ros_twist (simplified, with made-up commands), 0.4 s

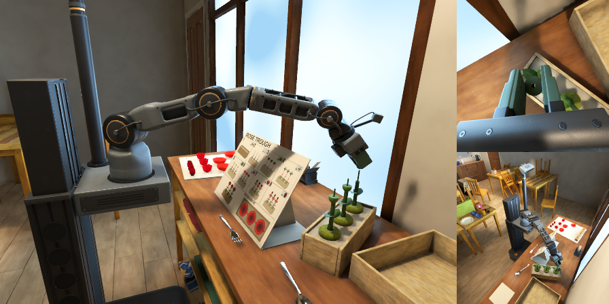R 731 -348 245, 61 -19 -77, -29 -96 0, 23. Base. Camera 91 -939 500, 32 90 -28, 94 -33 0

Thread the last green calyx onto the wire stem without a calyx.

twist: {linear: {x: 0.000, y: 0.000, z: -0.014}, angular: {x: 0.00, y: 0.00, z: 0.00}}
gripper: {position: 0.000}
cmd_vel: {linear: {x: 0.000, y: 0.000}, angular: {z: 0.000}}
